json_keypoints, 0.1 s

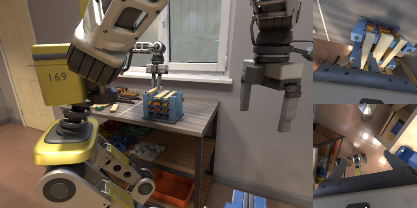R 398 -284 231, 0 0 -100, 0 -100 0, 110. L 280 333 163, -16 -20 -97, 78 -63 0, 18. Base. Camera 86 -614 402, 19 93 -33, 98 -21 -4
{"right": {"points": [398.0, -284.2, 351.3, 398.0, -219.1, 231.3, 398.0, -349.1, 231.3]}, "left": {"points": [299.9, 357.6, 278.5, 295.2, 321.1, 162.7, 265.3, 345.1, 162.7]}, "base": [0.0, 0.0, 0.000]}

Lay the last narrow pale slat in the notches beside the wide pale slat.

{"left": {"points": [300.0, 357.4, 275.6, 288.3, 326.7, 159.7, 272.4, 339.4, 159.8]}, "base": [-0.3, 0.0, 0.000]}
